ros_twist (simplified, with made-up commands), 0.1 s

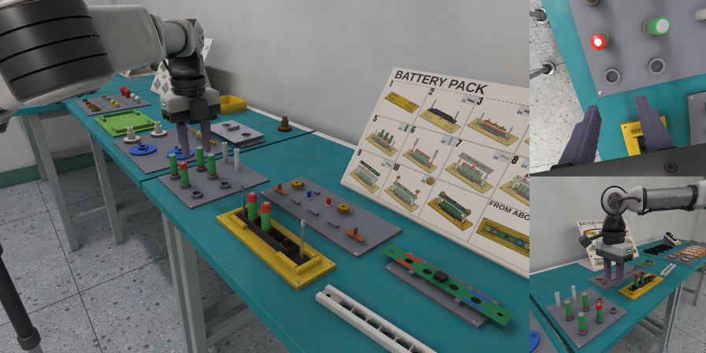R 607 33 120, 1 -1 -100, 96 29 1, 38. Base. Camera 506 -689 409, 30 84 -45, 94 -34 -1

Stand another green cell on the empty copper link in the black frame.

twist: {linear: {x: -0.073, y: 0.166, z: 0.008}, angular: {x: 0.00, y: 0.00, z: 0.00}}
gripper: {position: 0.038}
cmd_vel: {linear: {x: 0.000, y: 0.000}, angular: {z: 0.00}}
